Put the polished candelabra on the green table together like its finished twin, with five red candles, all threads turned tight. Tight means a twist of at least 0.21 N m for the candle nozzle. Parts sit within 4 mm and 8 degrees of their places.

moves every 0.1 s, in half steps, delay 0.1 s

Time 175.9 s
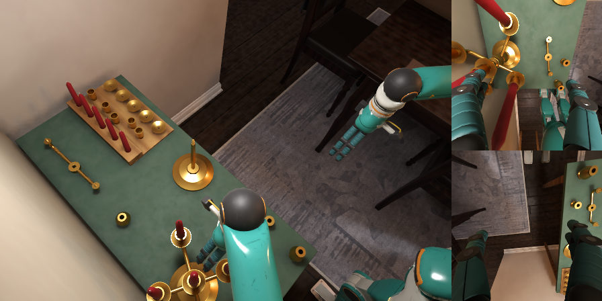C561 R608675356499600500427499431126t500425646i512574647m488574647e683623364 L520675284500600500572500569126t500575645i512426647m488426647e539627213

hold
L503484505
L510458516
L522434526
L536420535
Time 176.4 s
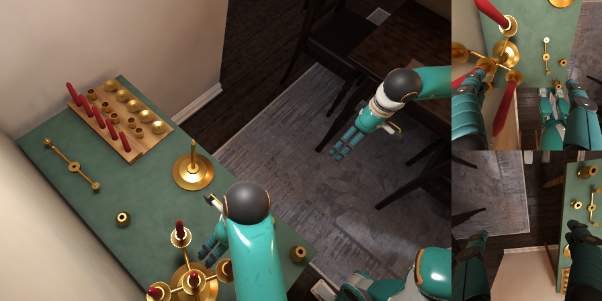C561 R608675356499600500427499431126t500425646i512574647m488574647e683623364 L522667287500600500572500569126t500575645i512426647m488426647e540624216

L549414538e518450541
L560416534e521438534
L566418524e526430522
L567420514e528428513
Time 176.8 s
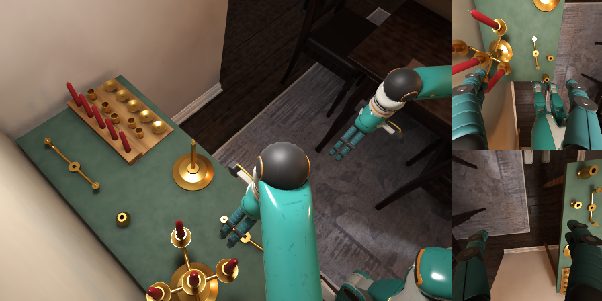C561 R608675356499600500427499432126t500425646i512574647m488574647e683623365 L534649294500600499572501570126t500575645i512426647m488426647e545611223

L558426509e528438510
L543448508e522456511
L525468508e516470508
hold
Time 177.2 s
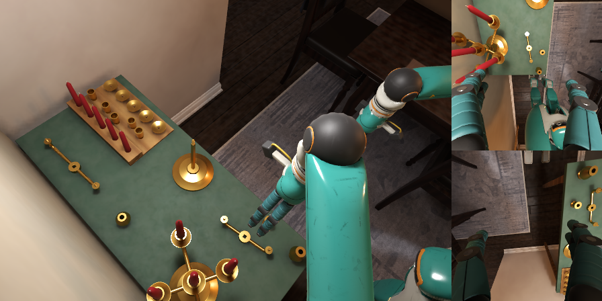C561 R608675356499600500427499431126t500425646i512574647m488574647e683623364 L544636296500600500572501570126t500575645i512426647m488426647e550601225

L502498501
hold
hold
R499514502498500499500e496516507 L497514503498500499500e488522508
R499536502497500497500e490542521 L493536505497500497500e468560520
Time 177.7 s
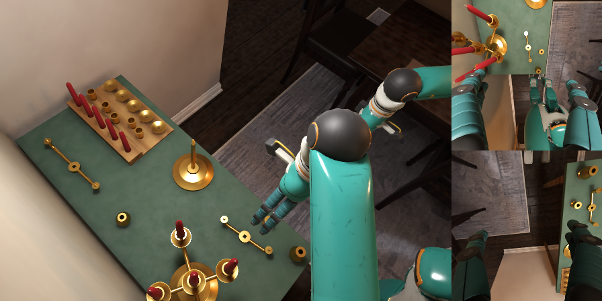C561 R608675356499600500427499431126t500425646i512574647m488574647e683624365 L544636296500600500572500570126t500575645i512426647m488426647e549602226

R499550502e489566532 L493550505e453588525
R499534502e491564532 L497534500e458586519
R501508498503500503500e495542522 L504506493503500503500e474552509
R503486497505500504500e499516510 L508486491505500504500
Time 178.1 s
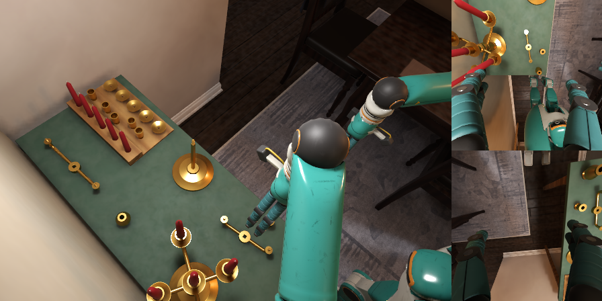C561 R608685356501600498427499432126t500425646i512574647m488574647e681637371 L543645297501600498572500570126t500575645i512426647m488426647e541619230

R503486497e500502500 L507486495
R500496500e500500497
L499506502
hold
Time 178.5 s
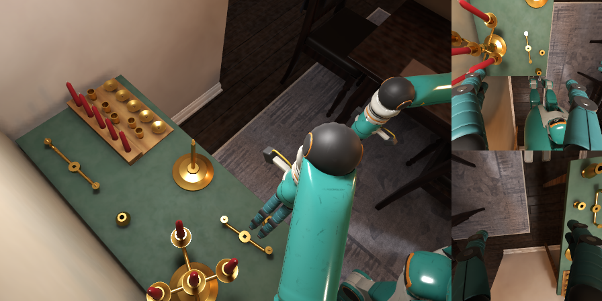C561 R608682356499600500427499432126t500425646i512574647m488574647e681638371 L544643296499600500572500570126t500575645i512426647m488426647e541618229

L500500500
B500499501
B501498503
B502496505
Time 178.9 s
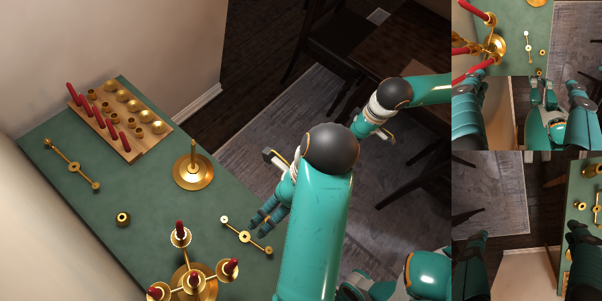C561 R608682356499600500427499431126t500425646i512574647m488574647e681638371 L544643296500600500572500570126t500575645i512426647m488426647e541618229

B503494507
B503492509
B504491511
B504489513
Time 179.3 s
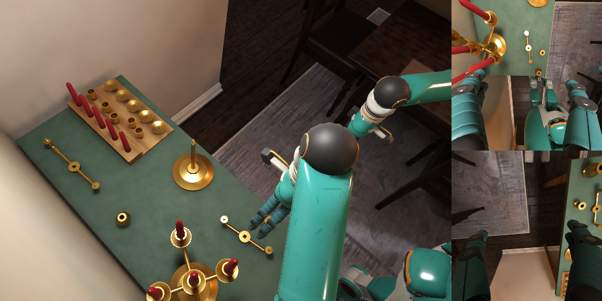C561 R607682357499600500429499430126t500425646i512574647m488574647e679638375 L544643296500600500570500571126t500575645i512426647m488426647e543618229

B505488514
B506486516
B506485518
B507483520
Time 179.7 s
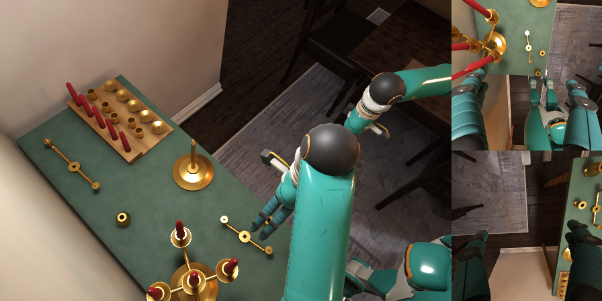C561 R604682360499600500432499426126t500425646i512574647m488574647e675638381 L544643296500600500567500575126t500575645i512426647m488426647e546618229

B508482522
B509480524
B509479526
B509477527
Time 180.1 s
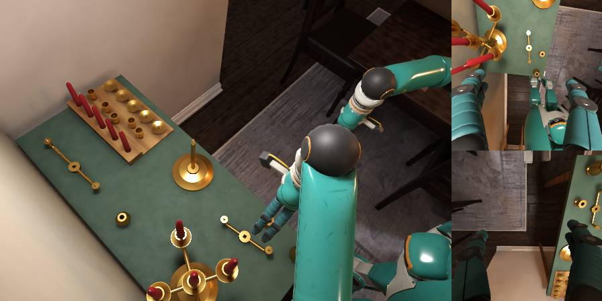C561 R599682364499600500438499422126t500425646i512574647m488574647e668638390 L544643295500600500561500579126t500575645i512426647m488426647e551618229

B510476528
B511475530
B512474532
B512472533
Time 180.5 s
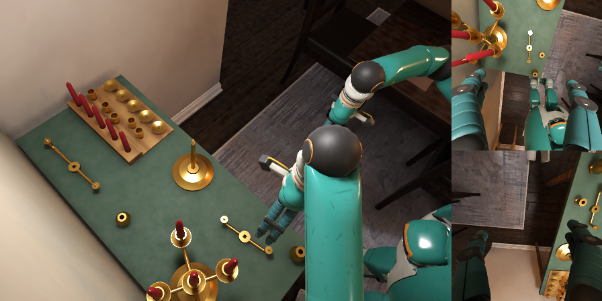C561 R593682368499600500445499417126t500425646i512574647m488574647e659638401 L545643295500600500554500584126t500575645i512426647m488426647e557618229

B513471535
B513470536
B514469537
B514468538
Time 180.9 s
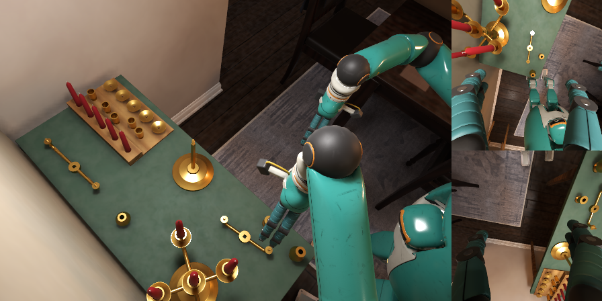C561 R586682372499600499454499411126t500425646i512574647m488574647e647638412 L545643295500600500545500589126t500575645i512426647m488426647e565618231

B514468540
B515467541
B516465542
B516464543
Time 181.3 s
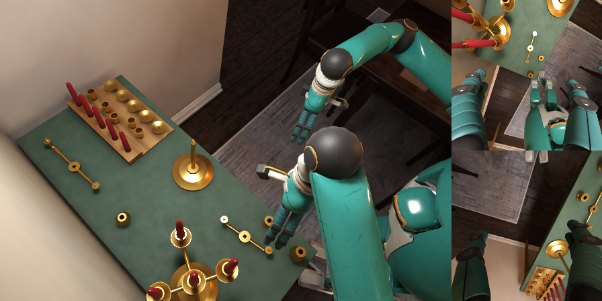C561 R577682376500600499464499407126t500425646i512574647m488574647e636638421 L545643294500600500535500594126t500575645i512426647m488426647e571618232

B516464544
B516463544
B517463545
B517462546
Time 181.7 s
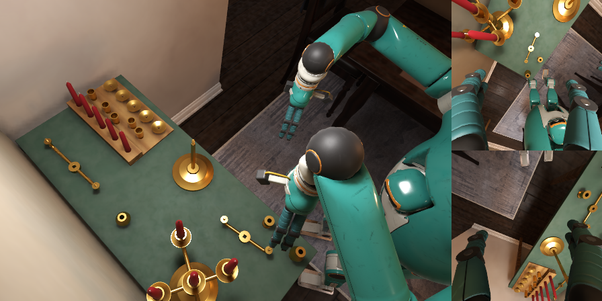C561 R565682379500600499478499402126t500425646i512574647m488574647e614638434 L546643294500600500520500598126t500575645i512426647m488426647e582618237

B517462546
B518461547
B518461548
B518460548
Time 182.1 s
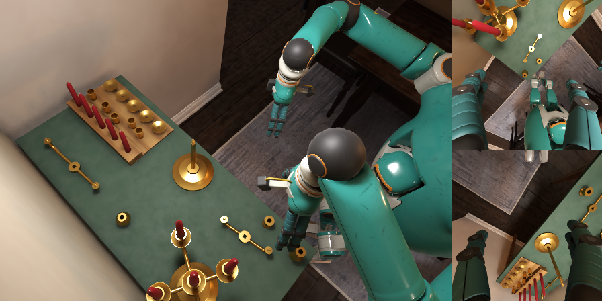C561 R553682381500600499492499400126t500425646i512574647m488574647e594638442 L546643294500600500506500600126t500575645i512426647m488426647e590618243

B518460548
B518460548
B518460548
B518460548
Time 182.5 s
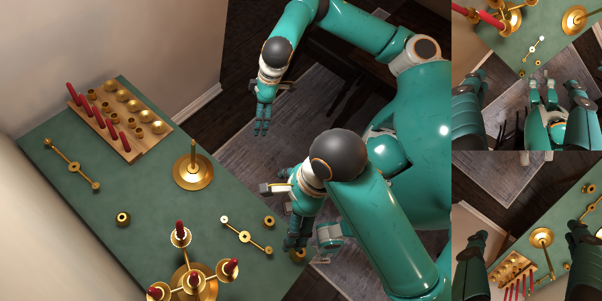C561 R543682381500600499505499400126t500425646i512574647m488574647e578638446 L547643293500600500493500600126t500575645i512426647m488426647e596618248

B518460549
B518460549
B518460548
B518461547
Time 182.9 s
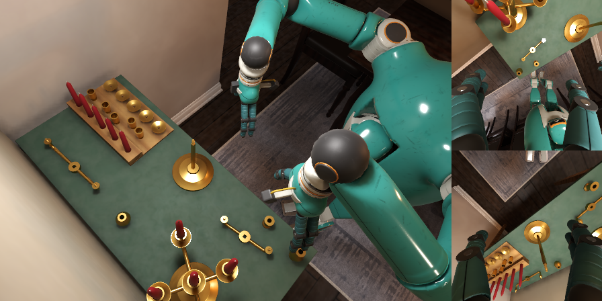C561 R529682379500600499522499402126t500425646i512574647m488574647e550638449 L548643293500600500477500597126t500575645i512426647m488426647e604618257

B518461547
B518461547
B517462547
B517462546
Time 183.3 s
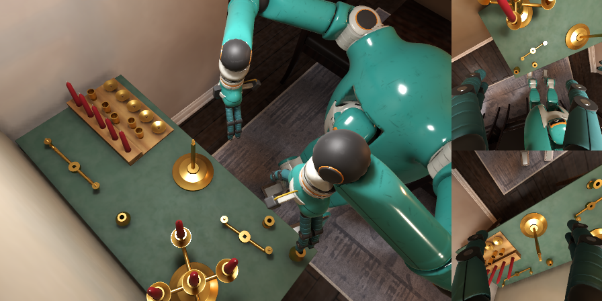C561 R517682375500600499536499407126t500425646i512574647m488574647e528638448 L548643293500600500463500593126t500575645i512426647m488426647e609618266

B517462545
B517463545
B516464544
B516465543
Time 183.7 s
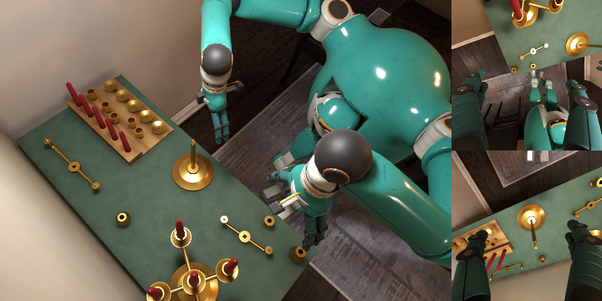C561 R507682370500600499548499412126t500425646i512574647m488574647e508638444 L549643293500600500450500587126t500575645i512426647m488426647e613618274

B515465542
B515466541
B515467539
B514468538
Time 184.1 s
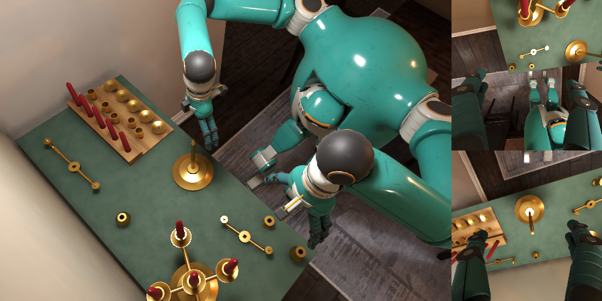C561 R498682364500600499559499419126t500425646i512574647m488574647e489638437 L549643293500600500440500580126t500575645i512426647m488426647e615618283

B514469537
B513470536
B513471535
B512473534
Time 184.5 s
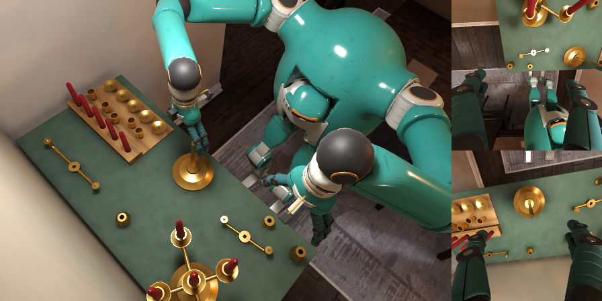C561 R490682358500600499568499426126t500425646i512574647m488574647e474638430 L550643293500600500431500573126t500575645i512426647m488426647e617618290

B511474532
B511475530
B511476529
B510477527
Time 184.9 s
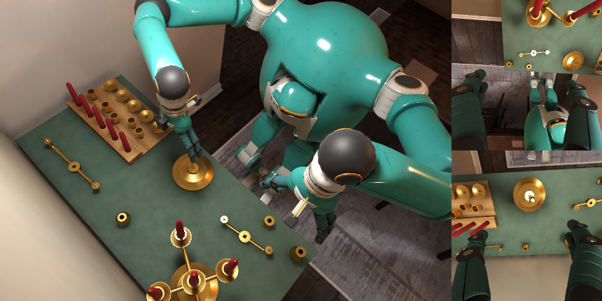C561 R485682352500600499575499433126t500425646i512574647m488574647e462638422 L550643293500600500424500566126t500575645i512426647m488426647e617618296

B509478525
B508480524
B508482522
B507483520
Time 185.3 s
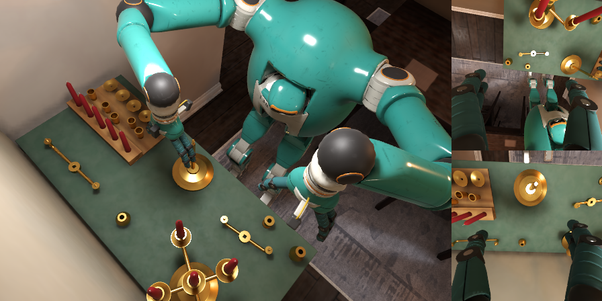C561 R481683348501600499579499439126t500425646i512574647m488574647e455638417 L550643294500600500420500560126t500575645i512426647m488426647e617618301

B506485519
B506486517
B505488515
B504489513
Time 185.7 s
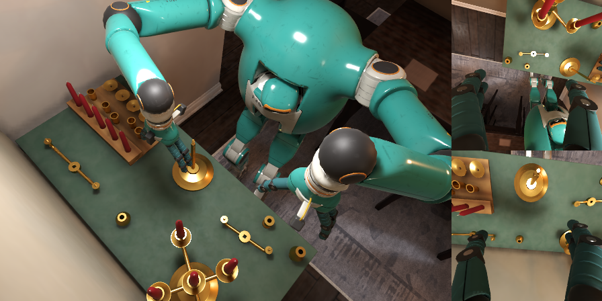C561 R478682343501600499583499444126t500425646i512574647m488574647e447638410 L551643294500600500417500555126t500575645i512426647m488426647e617618305

B504491511
B503492509
B503494507
B502496505
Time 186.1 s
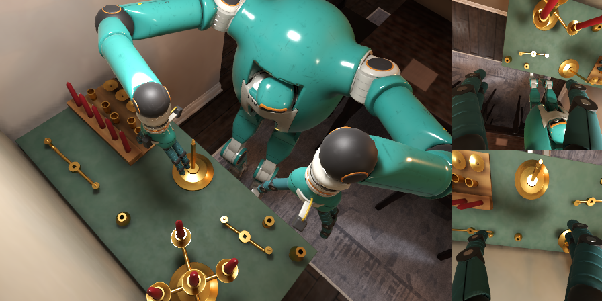C561 R477683341501600499584499446126t500425646i512574647m488574647e444638407 L551643294500600500415500552126t500575645i512426647m488426647e616618307

B501498503
hold
hold
hold
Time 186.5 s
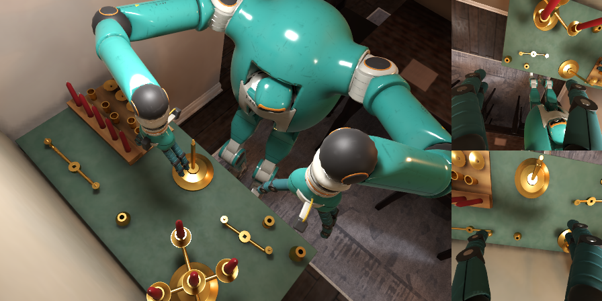C561 R477682340501600499585499447126t500425646i512574647m488574647e443638407 L551643294500600500414500552126t500575645i512426647m488426647e616618307

hold
R522506490496494502500t500504500i500496500m500496500
R548514480492486504500t500512500i500488500m500488500
R568526471491480505500i500489500m500489500
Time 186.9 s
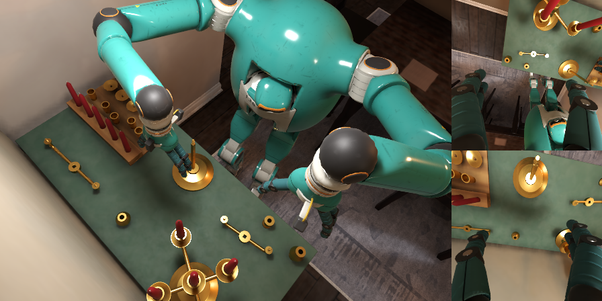C561 R482684338499600496587499451120t500431646i512568647m488568647e445638404 L551643294500600500414500552126t500575645i512426647m488426647e616618307

R582536464489474507500t500510499i500490499m500490499
R586542463488470505500t500507499i500490499m500490499
R587542461489470504500t500506500i500489500m500489500
R587544461489470504500t500506500i500488500m500488500
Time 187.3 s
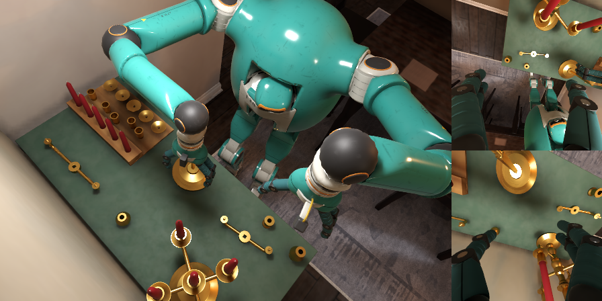C561 R500693330497599488596500471095t500442645i512554646m488554646e453643393 L551643294500600500414500552126t500575645i512426647m488426647e616618307

R587542461487468503500t500507500i500487500m500487500
R586542463486468501500t500508500i500490500m500490500
R587542461487468500500t500508500i500495500m500495500
R587542461487466500500t500508500i500497500m500497500
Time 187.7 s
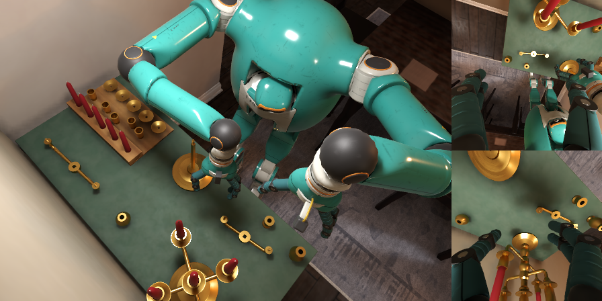C561 R519702321499598479600500494074t500451646i512542647m488542647e463649383 L551643294500600500414500552126t500575645i512426647m488426647e616618307

R586540460487466500500t500505500i500499500m500499500
R586540460487466500500t500505500i500492499m500492499
R586540460487466497500t500501500i500499500m500499500
R586540460487466497500t500507500i500496500m500496500e554524472
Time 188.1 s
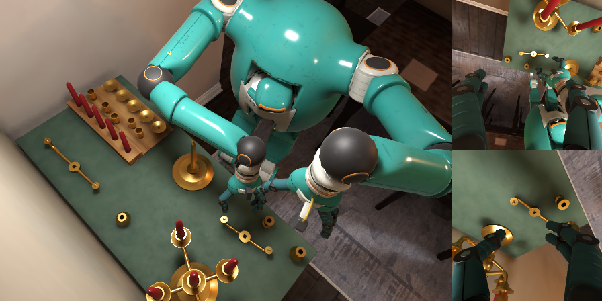C561 R539711312506595471598500520064t500457645i512537646m488537646e475655375 L551643294500600500414500552126t500575645i512426647m488426647e616618307

R584540458488466495500t500502500i500503501m500503501e557522475
R586538457488466495500
R586538457487468494500t500499500
R586538457488468493500i500501500m500501500
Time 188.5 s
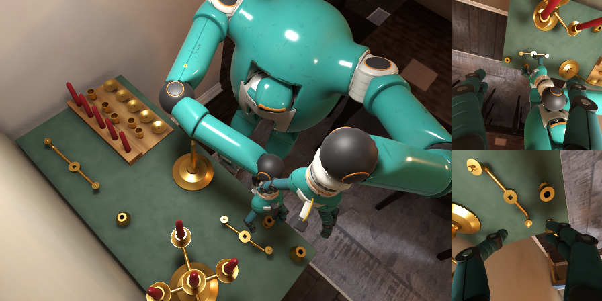C561 R558719303517592465590500544063t500459645i512540647m488540647e489661370 L551643294500600500414500552126t500575645i512426647m488426647e616618307

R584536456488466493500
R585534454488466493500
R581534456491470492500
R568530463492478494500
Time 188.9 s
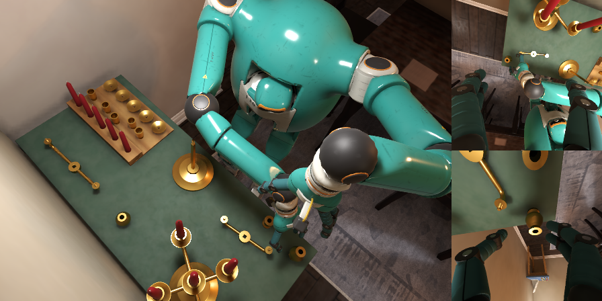C561 R577727293531588465576500565064t500459646i512540647m488540647e507667368 L551643294500600500414500552126t500575645i512426647m488426647e616618307

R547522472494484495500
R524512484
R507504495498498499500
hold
